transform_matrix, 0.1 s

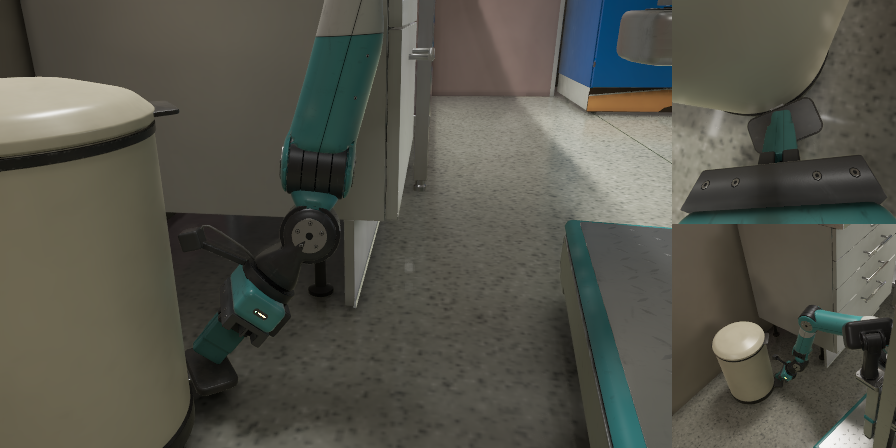R 746 92 65, 59 34 -74, 50 -87 0, 0. Camera 428 590 439, 28 -89 -36, -96 -29 -2
matrix: 0.640 0.498 0.586 0.746 0.366 -0.867 0.337 0.092 0.676 -0.001 -0.737 0.065; gripper: 0.000

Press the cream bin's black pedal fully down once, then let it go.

matrix: 0.640 0.497 0.586 0.746 0.366 -0.868 0.337 0.091 0.676 -0.001 -0.737 0.054
